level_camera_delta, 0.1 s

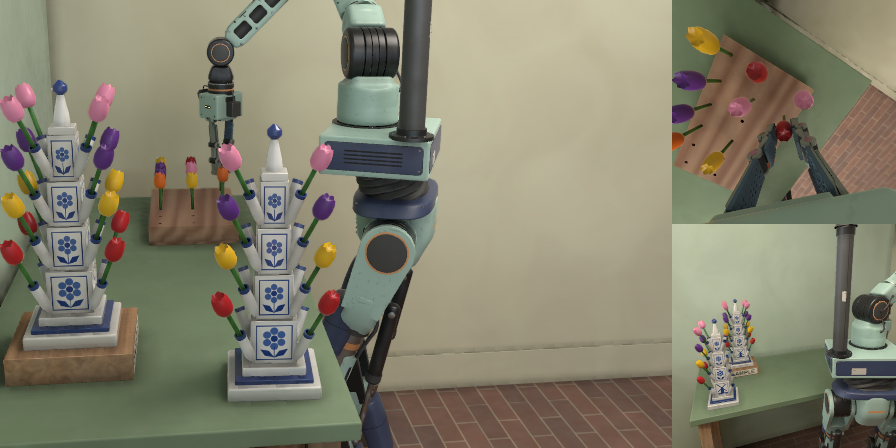R -271 520 2183, 0 100 0, 57 0 82, 25. Base. Camera 643, 1 29 96, 100 -3 0

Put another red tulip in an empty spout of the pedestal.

R500491500500500500475 B500500500
